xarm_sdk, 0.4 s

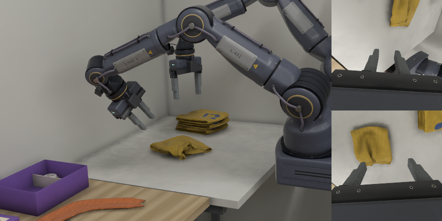R 545 -71 971, -3 1 -100, -36 -93 0, 91. L 543 212 945, -32 -55 -77, -24 -74 63, 33. Base. Camera -308 1589 1362, 48 -85 -23, -87 -48 -5
right.set_servo_cartesian([544.7, -71.2, 971.4, 180.0, 1.8, -21.1])
right.set_gripper_position(706)
left.set_servo_cartesian([543.1, 212.1, 944.6, 140.7, 6.0, -23.0])
left.set_gripper_position(258)
base.move(0.0, 0.0, 0.0)

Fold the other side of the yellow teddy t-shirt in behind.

right.set_servo_cartesian([554.6, -75.9, 962.0, 180.1, 2.5, -33.8])
right.set_gripper_position(660)
left.set_servo_cartesian([557.3, 192.0, 937.5, 147.3, 2.8, -31.2])
left.set_gripper_position(293)
